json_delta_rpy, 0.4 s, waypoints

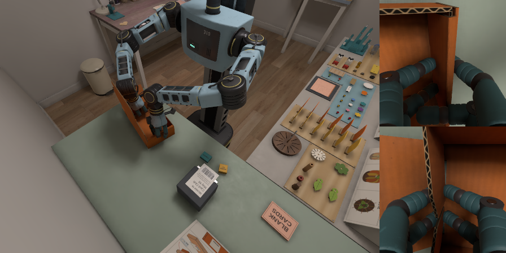R 465 -113 17, -19 -13 -97, 16 97 -16, 0, tips 19 -6 130, 19 7 128, -19 6 126, -19 -8 127. L 513 103 45, 21 20 -96, 21 95 24, 6, tips 23 7 133, 19 -15 130, -19 -12 129, -19 -18 89. Base. Camera 752 515 752, -43 -40 -81, -68 73 0

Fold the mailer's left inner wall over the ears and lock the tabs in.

{"right": {"position": {"x": 0.3, "y": 0.4, "z": -3.6}, "rotation": {"roll": -0.2, "pitch": 0.5, "yaw": 0.0}, "thumb": {"thumb_x": 0.1, "thumb_y": 12.9, "thumb_z": -7.0}, "index": {"index_x": 0.0, "index_y": -16.7, "index_z": -8.7}, "middle": {"middle_x": 0.0, "middle_y": -9.6, "middle_z": -4.1}, "ring": {"ring_x": 0.0, "ring_y": 13.4, "ring_z": -6.9}}, "left": {"position": {"x": 0.6, "y": 3.9, "z": -13.5}, "rotation": {"roll": 0.2, "pitch": 1.2, "yaw": 0.5}, "grip": 0.00, "thumb": {"thumb_x": -5.0, "thumb_y": 0.9, "thumb_z": -3.5}, "index": {"index_x": 0.0, "index_y": 8.8, "index_z": -3.3}, "middle": {"middle_x": 0.0, "middle_y": 6.7, "middle_z": -2.5}, "ring": {"ring_x": 0.0, "ring_y": -2.3, "ring_z": 2.7}}, "base": {"forward": 0.1, "left": 0.1, "turn_left": 0.0}}
